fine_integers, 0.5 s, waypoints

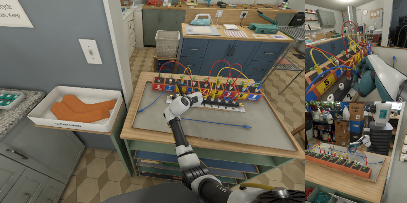R 578 -383 105, 71 -24 -66, -12 -97 23, 1, tips 18 35 106, 19 58 107, 7 45 62, -10 42 56, -22 42 51. Base. Head -13 45. Camera 79 -22 644, 68 -16 -72, -23 -97 0
57753,-38299,10519,26513,-351,11331,144,1777,3493,10575,1902,5779,10746,677,4494,6248,-1037,4230,5597,-2194,4207,5096,0,0,0,-2275,7851

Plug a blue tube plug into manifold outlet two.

63365,-37062,8918,24876,-4756,14759,0,1839,4366,10140,2041,4886,10237,679,4496,6239,-1058,4255,5568,-2147,4157,5156,-2,0,0,-2289,7851
